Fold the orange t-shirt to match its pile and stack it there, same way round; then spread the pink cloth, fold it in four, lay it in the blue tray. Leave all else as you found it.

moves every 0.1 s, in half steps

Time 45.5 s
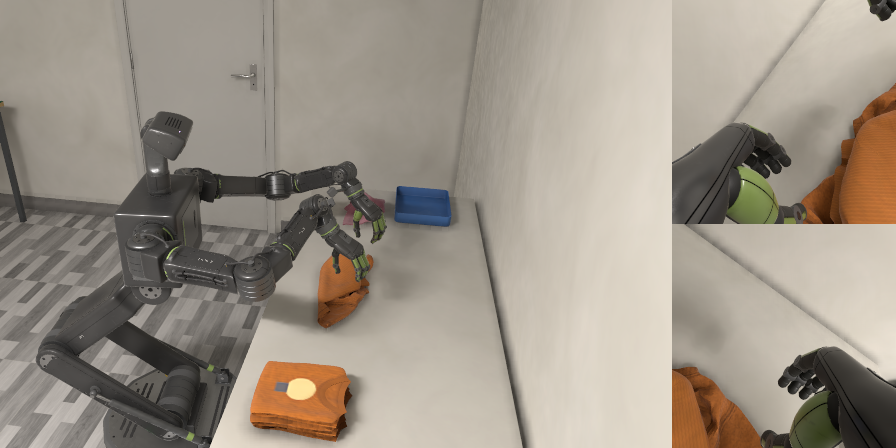C528 R521725599500600499596500473050t515514624i521579625m504580625r487580622l472582609e461693539 L537730661500600500417500555043t515483625i521425626m504426626r488425622l473423609e459711712

L498498500t500489498i500506499m500503499
Lt500499500i500499500m500499500
hold
hold
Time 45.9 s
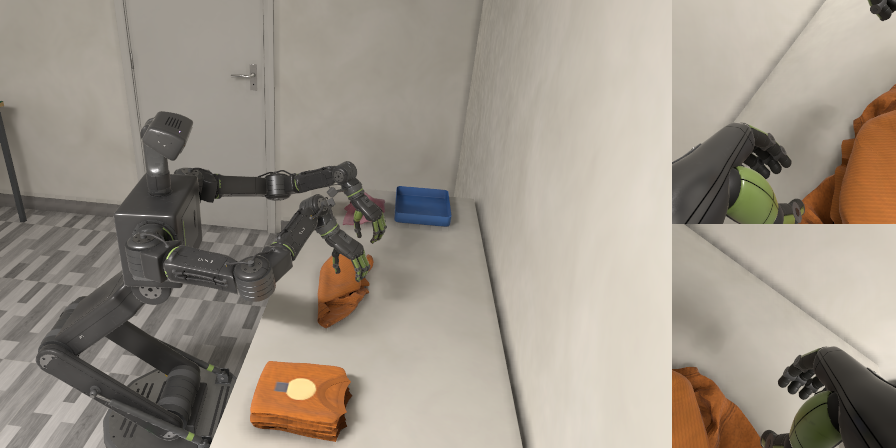C528 R521725599500600499596500473050t515514624i521579625m504580625r487580622l472582609e461693539 L537730661500600500417500555039t515480625i521426625m504425625r488425622l473423609e459711712

L498498500
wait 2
R502516502502506500500 L502510496
R506536505502512500500 L509524493500498500500
R508550505500516500500 L511534493
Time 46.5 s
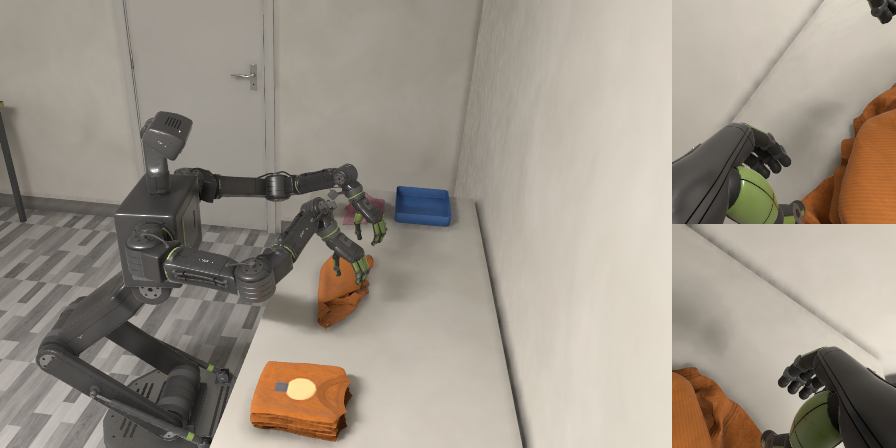C528 R522729599500600500595500469050t515514624i521579625m504580625r487580622l472582609e461695540 L538733660500600500416500555040t515480625i521426625m504425625r488425622l473423609e459712711

R508556505500518500500 L509538493498496500500e498512498
R506560505500520500500 L507544495
R504560504500520498500 L504550498500496500500
R500560502500514498500 L500552498500496500500
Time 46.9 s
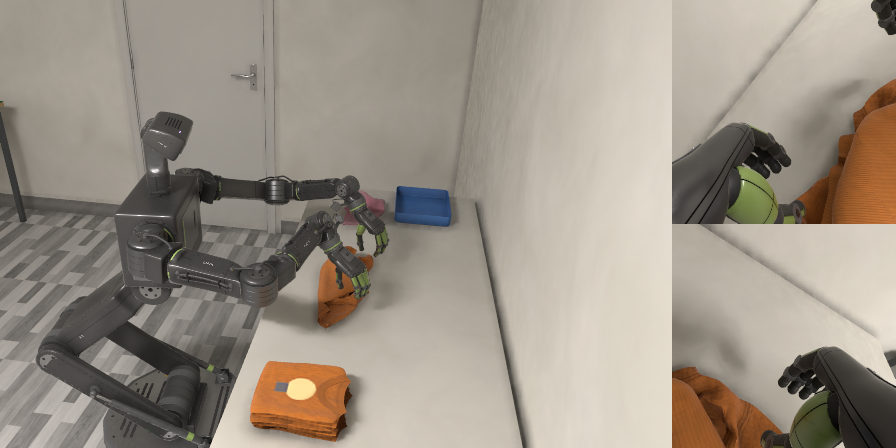C528 R524743601500600500589500455050t515514624i521579625m504580625r487580622l472582609e463702545 L540743659500600500415500553040t515480625i521426625m504425625r488425622l473423609e458716711

R498558500500506500500 L498552500
R498552498500502500500 L496548500
R498542500e500516504 L496542502
R498522500 L496524500
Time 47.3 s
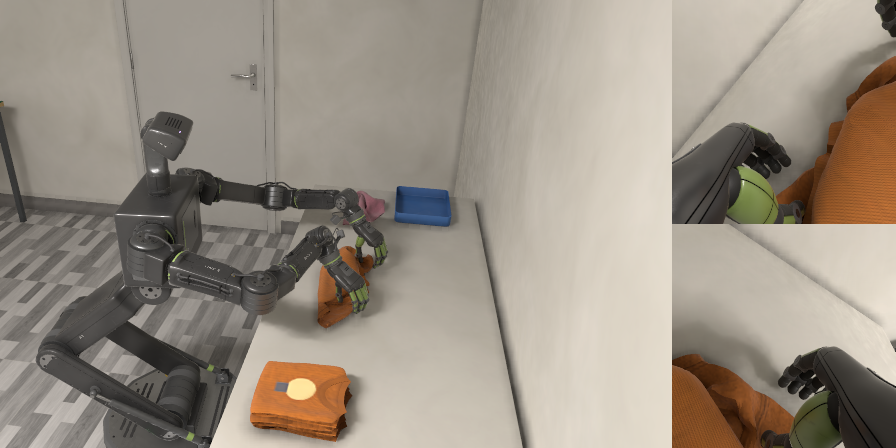C528 R524755601500600500588500452050t515514624i521579625m504580625r487580622l472582609e462708545 L540755659500600499414500552040t515480625i521426625m504425625r488425622l473423609e456722711

L496506500
R498498498
hold
hold
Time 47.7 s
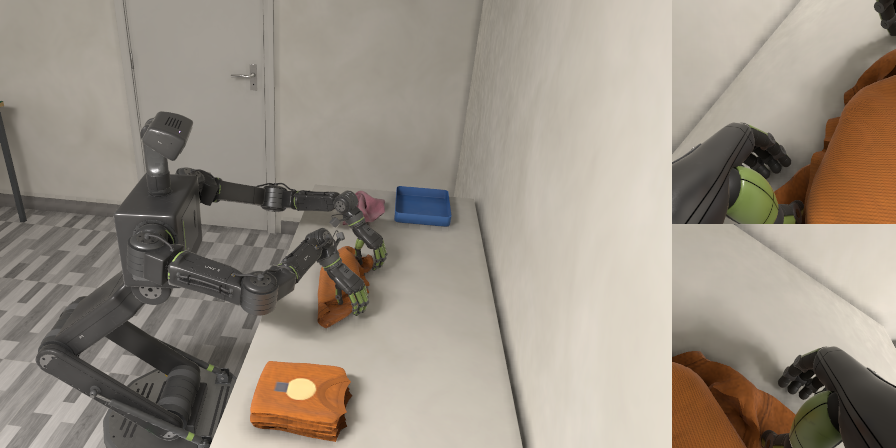C528 R524756601500600500588500452050t515514624i521579625m504580625r487580622l472582609e462708545 L539756660500600499414500552040t515480625i521426625m504425625r488425622l473423609e456722711

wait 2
R498498500 L498500500
R498502500 L498502500
R498504500 L498504500
R498504500 L498504498
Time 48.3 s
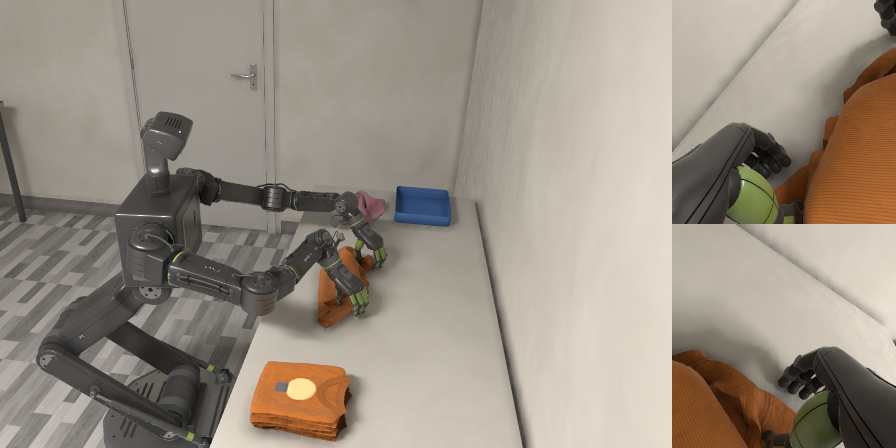C528 R524756601500600500588500452050t515514624i521579625m504580625r487580622l472582609e462708545 L540757660500600499414500552040t515480625i521426625m504425625r488425622l473423609e456722711

R498502500 L498502498
R498502498 L498502500
R498504498 L498504500
R498504500 L498504500
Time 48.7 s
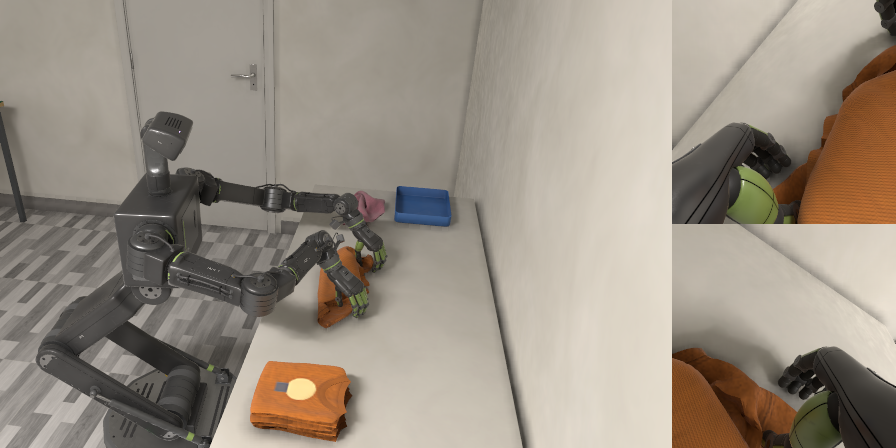C528 R524758600500600500588500452050t515514624i521579625m504580625r487580622l472582609e462709545 L540758660500600499414500552040t515480625i521426625m504425625r488425622l473423609e456723711

R498504500 L498504500
R498504500 Lt500501500
R500504500 L498506500
R500504500t500500501
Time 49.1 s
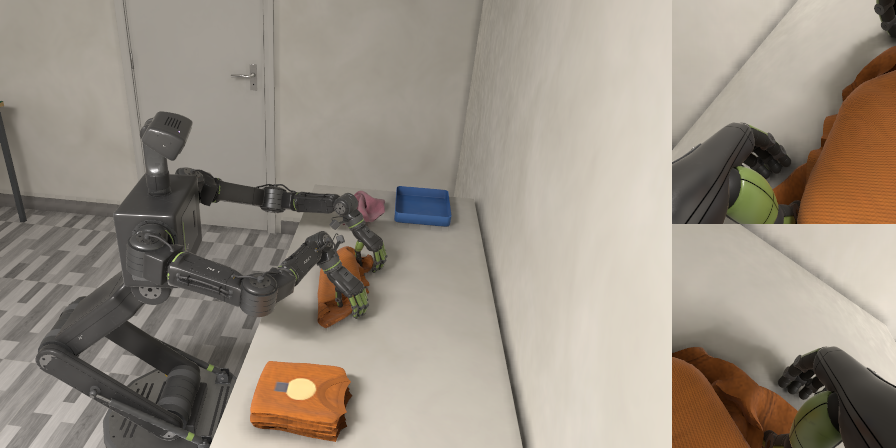C528 R524758601500600500588500452050t515514624i521579625m504580625r487580622l472582609e462709546 L540758659500600499414500552040t515480624i521426625m504425625r488425622l473423609e456723711

hold
Lt500501500
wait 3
Rt500502500i500499500r500494500l500495500 Lt500499500m500501500r500505500l500505500
Rt501508499i500496500m500498500 Lt500493499i500503499m500502499r500506500l500506500
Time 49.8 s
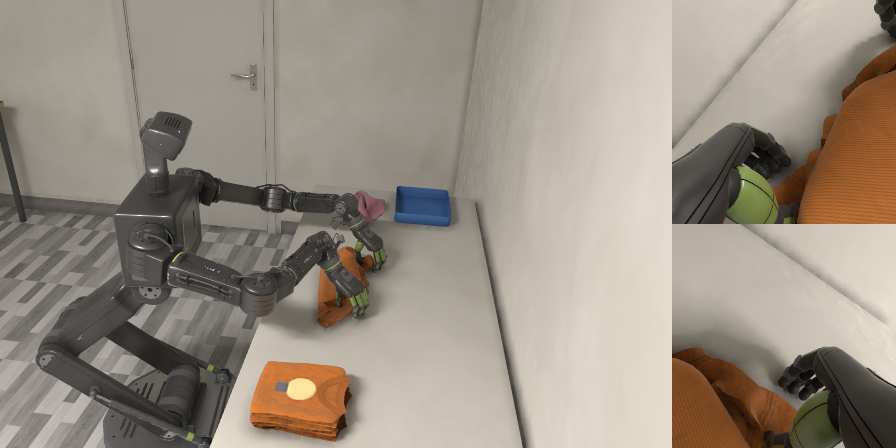C528 R524758601500600501588500452050t515514625i521579625m504580625r487577622l472579609e462709546 L540758659500600500414500552040t515480624i521426625m504426625r488428622l473426609e456723711

Rt500502500i500499500m500499500r500497500l500497500 L498504500t500499500i500501500m500501500r500503500l500503500
Rt501510499i500495500m500497500r500498500l500498500 Lt501492499i500504500m500502500r500502500l500502500
R498504498t501500500i500499500m500499500r500499500l500499500 Lt500501500i500499500m500499500r500499500l500499500
Rt501509499i500495499m500497499r500497500l500497500 Lt501491499i500504500m500502500r500502500l500502500
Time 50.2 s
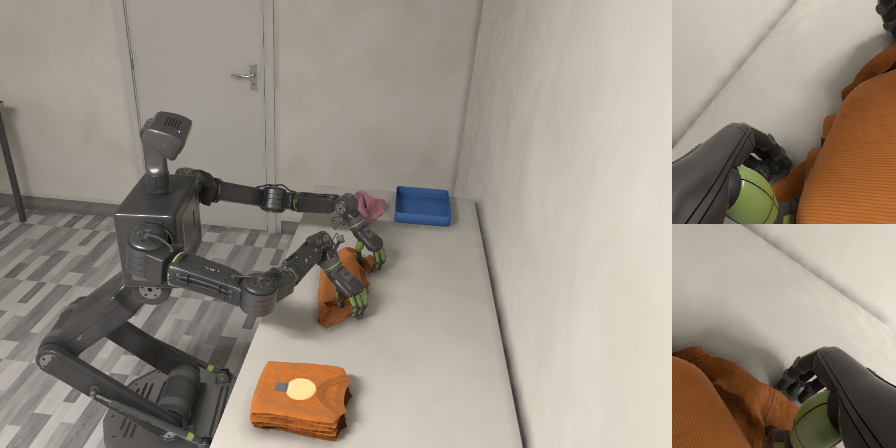C528 R524758601500600501588500452042t515519624i521575625m504577625r487574622l472576609e462710546 L540758660500600500414500552034t515476624i521428625m504427625r488430622l472428609e456723711

Rt500501500i500498500m500496500r500499500l500499500 L498504500t500502501i501500500m500501500r500501500l500501500
Rt501509499i500495500m500498500r500497500l500497500 Lt501491498i500506499m500503499r500502500l500502500
Rt500499500i500501500m500501500r500499500l500499500 Lt500502501i500499500m499500500r499500500l500501500
Rt500507500i500497500m500499500r500497500l500496500 Lt501491498i500505499m500503499r500502500l500502500
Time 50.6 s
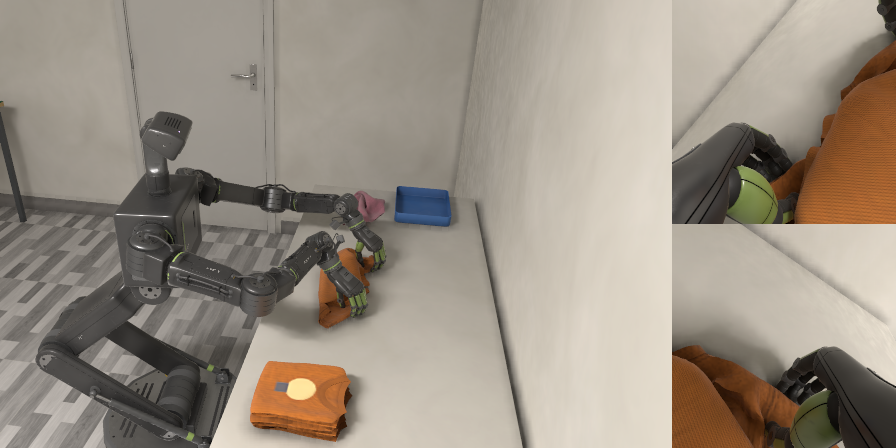C528 R524758601500600501588500452036t515523624i521572625m504575625r488571622l472574609e462710546 L540758660500600499414500552028t515472623i521431625m504429625r487432622l472430609e456723711

Rt501512498i500494499m500496499r500497500 Lt501484496i500508498m500505499r500502500l500502500
R498504498 L498506500t501483495i500509498
Rt500507499m500496500r500497500l500497500 Lt501491498m500503500r500503500l500503500
Rt500500501i500499500r500497500l500497500 Lt500501501i500501501m500502501r500504500l500504500
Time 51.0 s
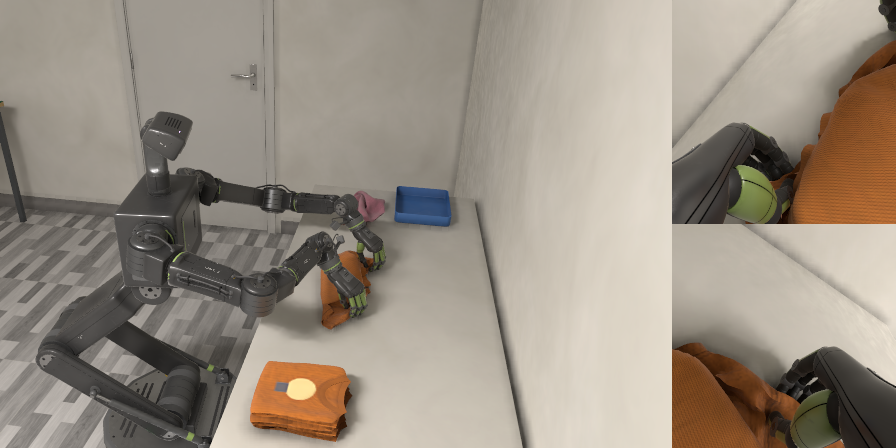C528 R524759601500600501588500452019t516534622i521566624m504570625r488568622l472570609e462710546 L540759659500600499414500552006t516457620i521439623m504434624r488435622l472433609e456723711

Rt499497501r500497500l500497500 L496502500t499507503i500498501m500501501
R498504498t499496501i500501501r500497500l500497500 Lt499507503i500498501r500503500l500503500
Lt499506502i500498501r500502500l500502500
Rt499495501r500498500 L498506500t500506502i500498501m500500501
L498506500t500506502
Rt499494501i500502500r500502500l500502500 Lt500508502i500497501m500499501r500499500l500498500
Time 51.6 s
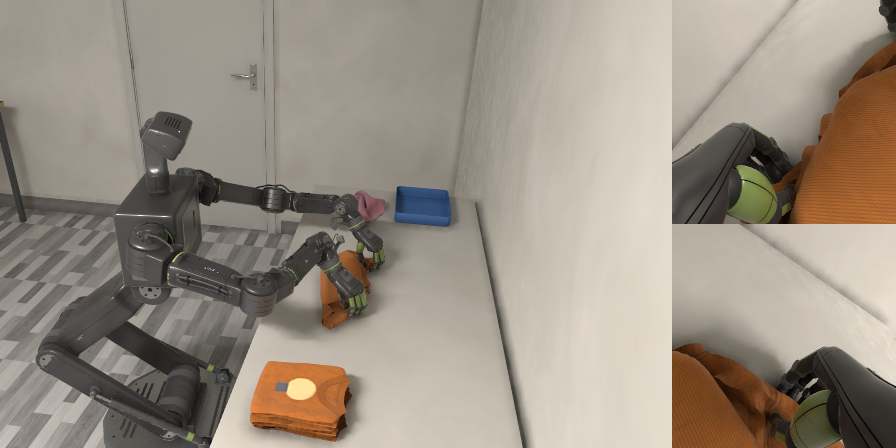C528 R524758601501600500588500452021t516532622i521566625m504569625r488564622l472566609e462710546 L540758659500600499414501552012t516463622i521438624m504435625r488439622l472437609e456723711

Rt499492502i500503500m500501500r500506500l500505500 Lt500510502i500496501m500498501r500495500l500495500
R496506500t499491502i500504500r500507500l501507500 Lt499511502i500495501m500497501r500493500l500494500
Rt499491502r500505500 L496506502t500510502l500495500
Rt499491502 Lt500510502i500496500
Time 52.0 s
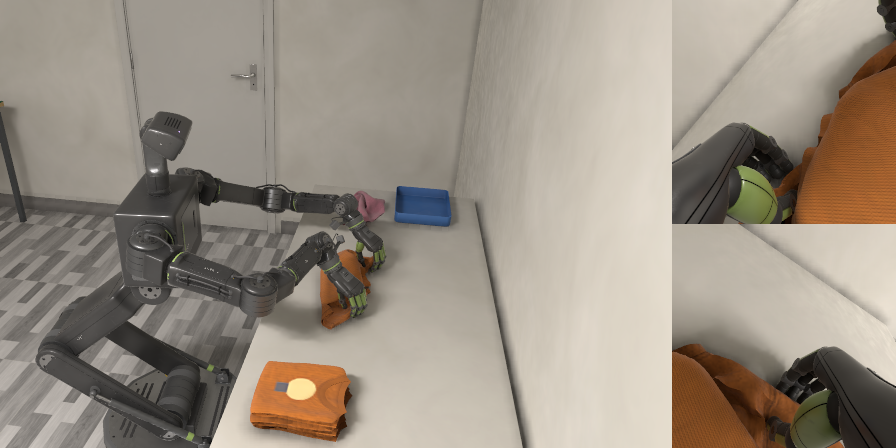C528 R524758600501600501588500452027t515528623i521570625m504570625r488571622l473573609e462710546 L540758659500600499414501552021t515469623i521433625m504433625r488432622l472430609e456723711

R498506500t500496501r500495500l500495500 L498506502t500507502i500499500m500501500r500501500l500501500
Rt500503500i500498500m500499500 Lt500507502i500501500m500501500
R496506500t501509498i500495499m500498499 Lt500507502
R496504500t501513497i500493499m500497499 L496506502
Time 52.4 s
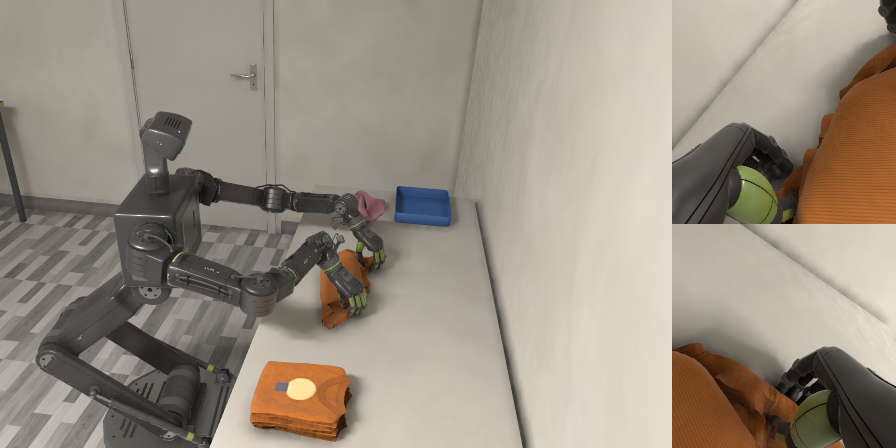C528 R524758601500600501588500452024t515530623i521568625m504569625r488566622l473568609e462710546 L540758659500600499414501552023t515471624i521433625m504434625r488433622l472432609e456723710

Rt502515496i500492498m500496499l500499500 Lt500503501r500504500l500504500
Rt502516495i500491498m500495499r500499500l500499500 Lt501494499i500503499m500502499r500505500l500505500
R498502500t501509497i500494499r500498500l500498500 L496506502t501500500i500501500m500501500r500502500l500502500
R498502500t500501500i500498500m500497500r500497500l500497500 Lt501492498i500504499m500502499r500503500l500502500
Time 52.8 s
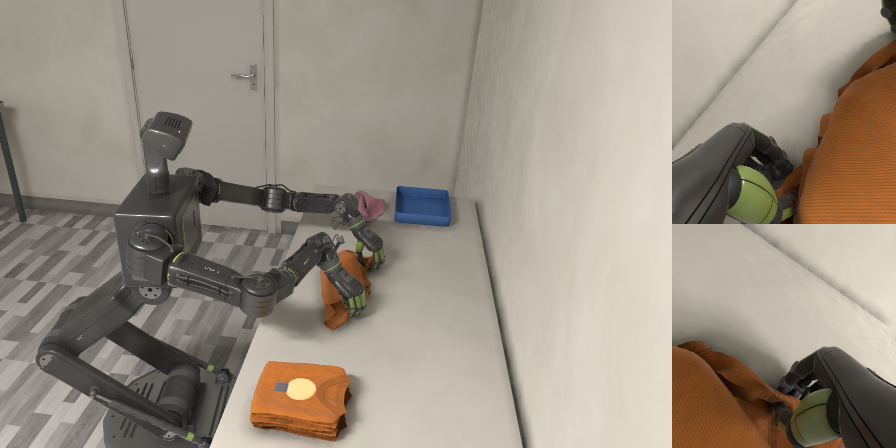C528 R524759600500600500588500452003t517544620i521560623m504564623r488564622l473566609e462710546 L540758660500600500414500552020t515470624i521435625m504435625r488437622l472435609e456723711

Rt499497502i500500501m500499501r500497500l500496500 L498504500t502485495i500507498m500504499
R498504500t499495502i500501501r500497500 Lt500501500i500499500m500499500r500501500l501500500
Rt499494502r500497500l500498500 Lt500499500i500500501m500501500r500501500l500501500
Rt499494502i500502501l500498500 L498502498t500497500i500502500m500501500r500501500l500502500
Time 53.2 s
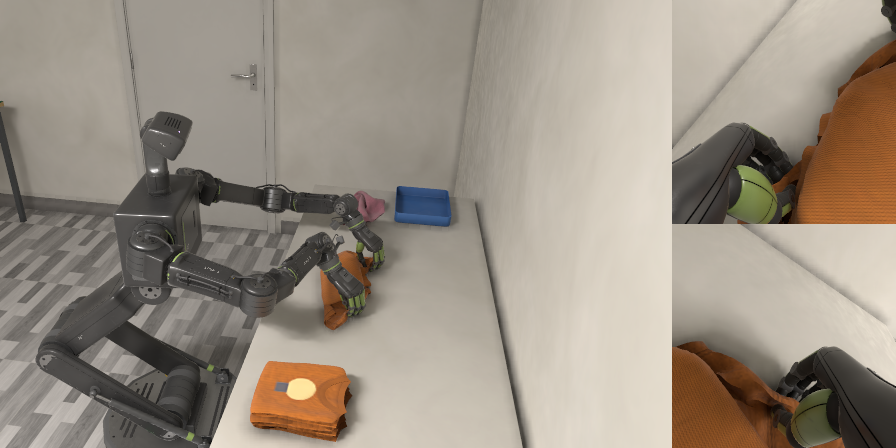C528 R524759600501600500588500452005t516541621i521560624m504563624r488560622l472563609e462710546 L540758660500600499414500552011t516463622i521438625m504436624r488439622l472437609e456723711

Rt499494502i500503501m500501501
Rt499494502 L498504500m500502500r500502500l500502500
R498504500t499493502i500503501 Lt500501500i500501500r500502500l500502500
Ri500503501 L498504500t500504502i500499501
Lt500505502m500500501r500501500
Rt499494502 Lt499505502i500498501r500501500
L498506502t499505502l500501500
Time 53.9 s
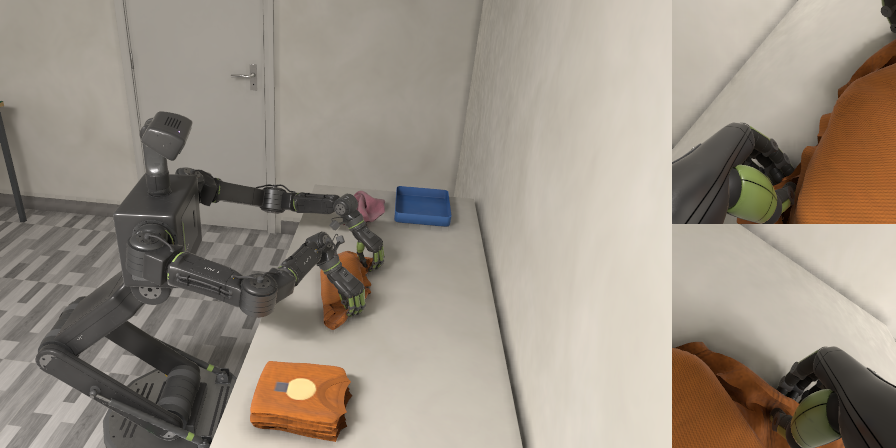C528 R524759600501600500588500452011t515537622i521563625m504564625r488560622l472561609e462710546 L540758659500600499414501552007t516461622i521440625m504439625r488442622l472440609e456723711

R498504500t499494502r500501500l500502500 Lt499506502r500499500l500499500
Rr500500499l500501500 Lr499500500l501500500
Rt500499501i500498500m500499500r500499500l500499500 Lt499508502i500499501r500496500l500496500
Rt500504499i500496499m500498499 L496506502t499509503r500497500
Rt501505499i500495499 Lt499510503
Rt501507498i500495499m500497499r500499500l500499500 Lt500505501r500505500l500504500
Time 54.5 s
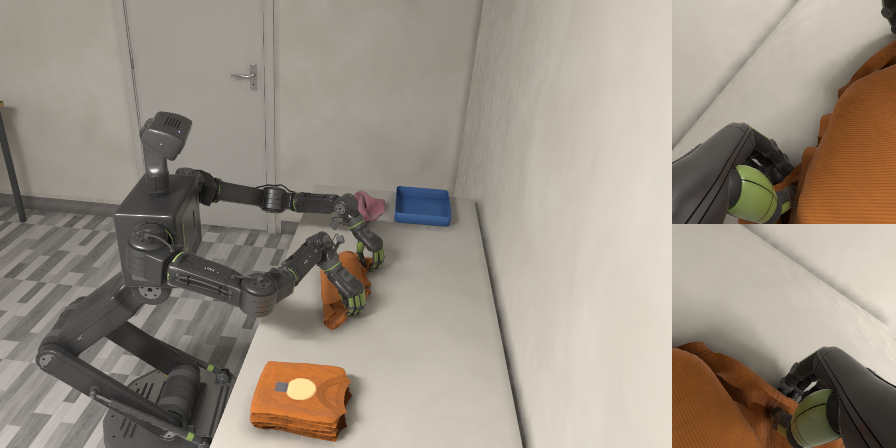C528 R524759601500600500588500452006t515540622i521560624m504562624r488559622l472561609e462710546 L540758659500600499414501552010t515464624i521439626m504439625r487439622l472437609e456723711

Rt502513496i500493498m500496499 L498506502t501495498i500505498m500502499r500506500l500506500
Rt502518492i500490496m500494498r500499500l500499500 Lt502487496i500509497m500504499
Rt503522489i499487495m500493498r500498500l500498500 Lt503477491i499513495m500507497
Rt503523488i499486494m500493498 Lt504473487i499515494m500508497
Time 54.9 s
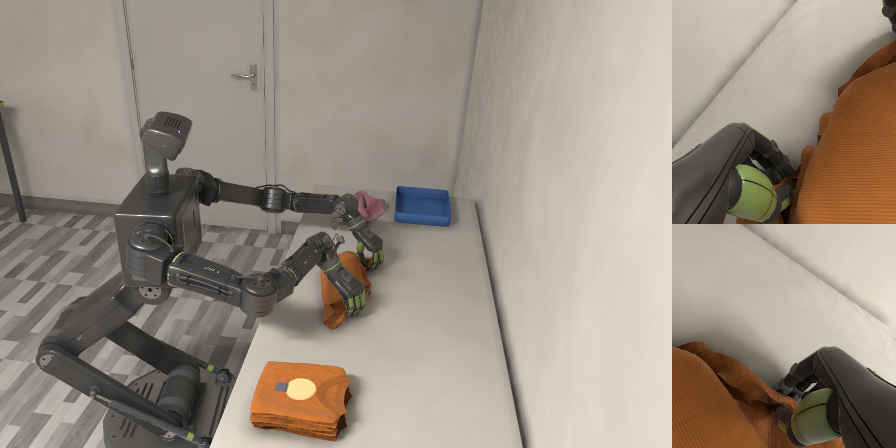C528 R524759601500600500588500452001t516543621i521558624m504559624r488558622l472560609e462710546 L540758660500600499414500552001t516458622i521443624m504442624r487445622l472442609e456723711

Rt503524487i499485494m500493498r500498500 Lt504474486
R498504498t503525487i500484494m500492498l500499500 L498504500t504474486i499516494m501507498r500501500l500501500
Rm501492497r500499500l500499500 Lt504473486i499517493m501507497l500502500
Rt503526486i499483493r500498500l500498500 Li499518493r500502500
Ri498482493m501492497 Lm500508497r500502500l500502500
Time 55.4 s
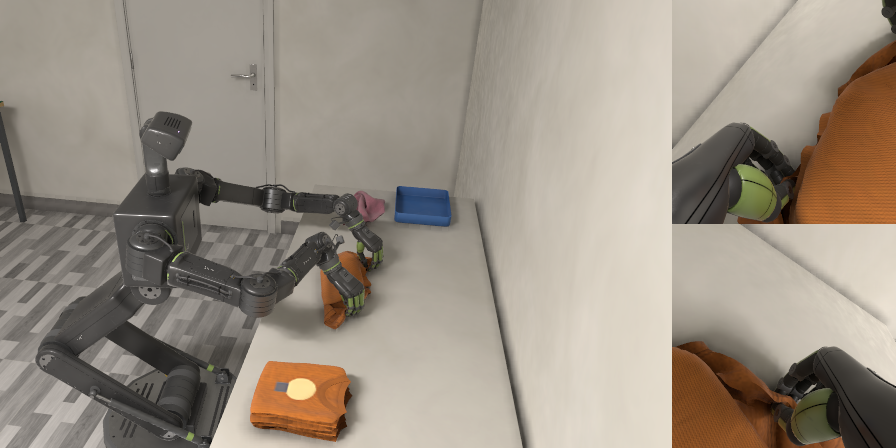C528 R524759600501600500588500452000t517544621i522558624m504558624r488555622l472557609e462710546 L539758660500600499414501552000t516457622i520442625m505443624r487446622l472444609e456723711

Lt504472485
Rt503526486 Li500519492
Rt503527486i499481493r500499500l500499500 Lr500501500
Rm500492496 Li498519492
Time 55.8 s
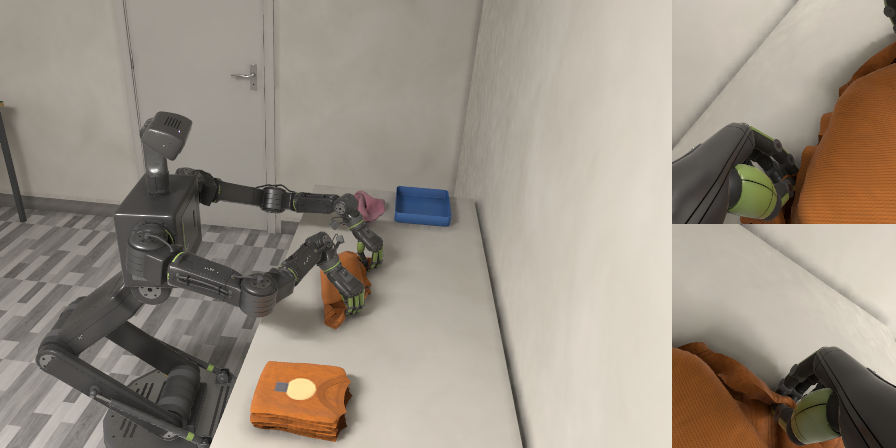C528 R524759601501600500588499452000t517544622i521558625m504557625r488554622l472556609e462710546 L540758660500600499414501552000t516455621i526444625m504444624r487447622l472445609e456723711

Lm501508496r500501500l501501500
Rt503528485i499481492m500491496r500499500l500499500
R498506498 Lt505474486
Ri499480492r500499500 Li497519492
Rl501499500
Lm500509496
Rt504529484r500499500 L498506500r500501500l500501500
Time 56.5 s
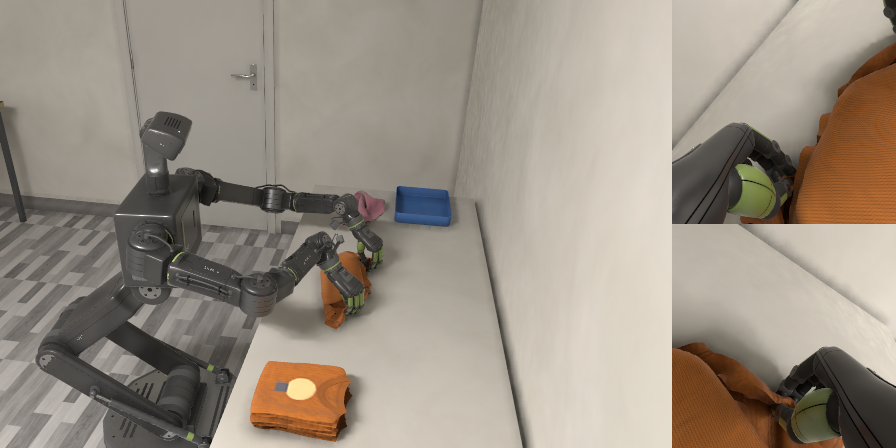C528 R524758601501600501588499452000t516544622i520558625m503556624r488552622l473554609e462710546 L540758659500600499414501552000t514454621i523443625m504444624r487448622l473446609e456723711

Li497520491
hold
Rm501492496
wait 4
R498504498 L500502502502498500500
R498488496500498502500 L500488502
R500468496500494502500 L498470502502496500500
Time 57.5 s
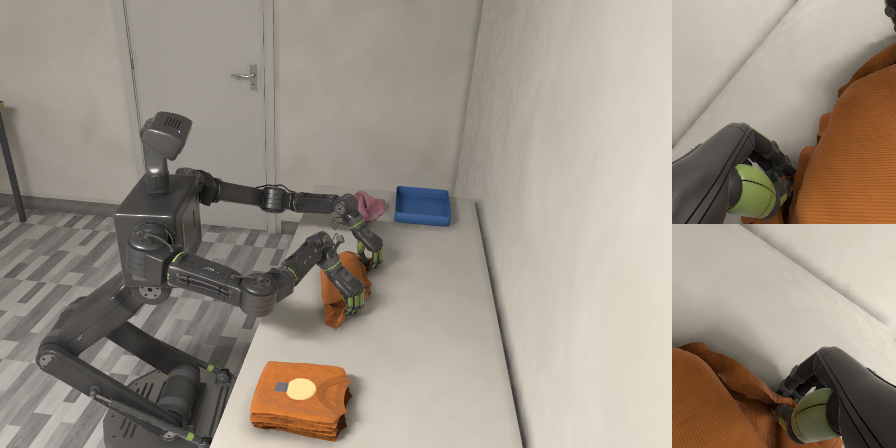C528 R524758601500600500588500453000t516544622i519559626m503556624r488552622l473554609e462710545 L540758660500600499414500551000t513454621i522443625m504444624r487449622l473447609e456723711

R500450498500492500500i500479491l500499500 L496450500502494500500t506474485
R498444498500492500500 L496444500502494500500
R501442494500492502500 L496440500
R503438494500492500500t505529484 L496440500500496500500
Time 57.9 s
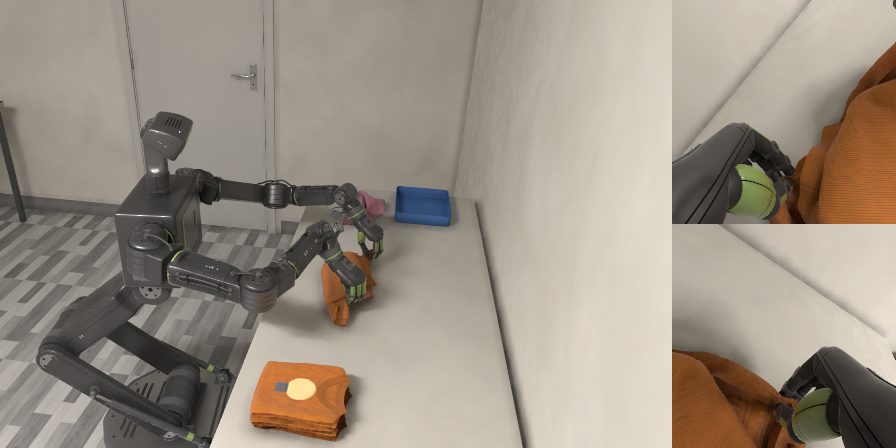C528 R524748600500600500591500458000t515544622i516559625m503555624r488552622l473553609e462704544 L539748660500600500412500548000t513454621i522443625m504444624r487449622l473447609e457718711

R503436492498490496500e499466490 L496436500498492496500
R503434492497488492500e497464488 L496434500499492492500e502484502
R503432492497488490500e495466486 L494432499497492492500e501476508
R503430488497488490500m502492497 L490432497497492492500
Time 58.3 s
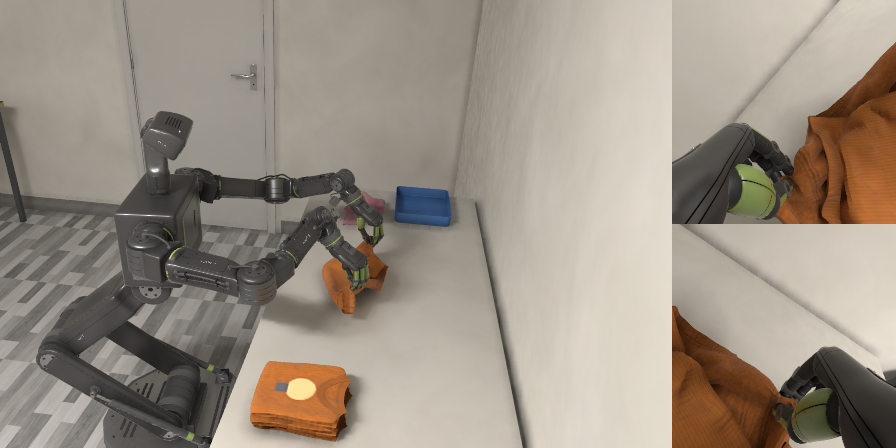C528 R526733598505600499594495466000t515544622i516559626m503555624r488552622l473553609e462697541 L539733660504600499410504543000t513454621i522443625m504444624r487449622l473447609e458713712

R505426486497486490500 L490426499495490487500
R505428486497486488500 L490426499495490487500
R505426484497486488500 L490426501495490489500
R504424482497486488500 L488424499495490489500
